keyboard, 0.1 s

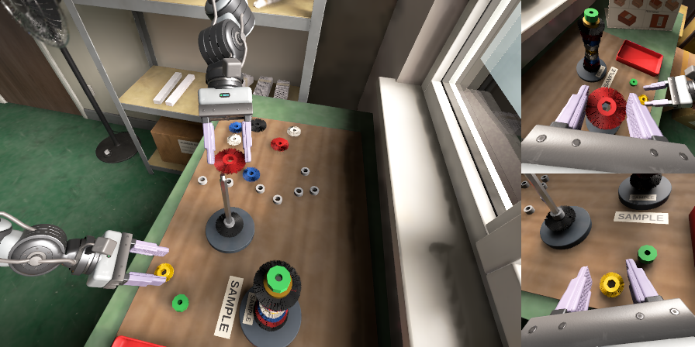R -206 556 198, 76 65 10, 13 0 -99, 53. L -50 347 327, 7 65 -76, -100 1 -9, 57. Base. Camera 615, 2 77 64, 100 -2 0

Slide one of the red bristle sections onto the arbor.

L> a4 f1 s4 x10
